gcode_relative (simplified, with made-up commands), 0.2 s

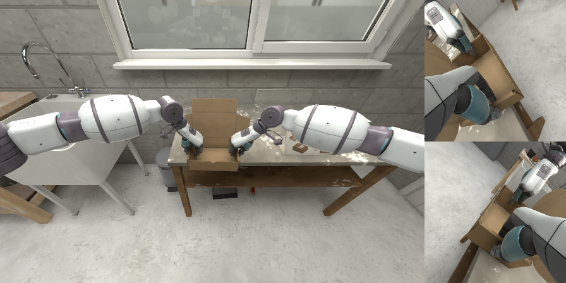R 721 -134 819, 15 -5 -99, 1 100 -5, 0, tips 22 60 152, 23 83 153, 9 56 78. L 723 115 830, 14 30 -95, -4 96 29, 0, tips 21 -54 153, 23 -91 155, 9 -54 84. Base. Head 0 43. Camera 226 0 1362, 73 0 -68, 0 -100 0

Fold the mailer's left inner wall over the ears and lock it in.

T1 G91 G1 X0.0 Y0.0 Z0.0 A0.0 B0.0 C0.0 S0.2
T2 G91 G1 X-0.3 Y0.4 Z-0.1 A0.1 B0.0 C0.0 S0.0
T2 M100 (thumb) 0.3 1.2 0.0
T2 M100 (index) 0.3 3.2 -1.2
T2 M100 (middle) 0.0 0.0 -2.5
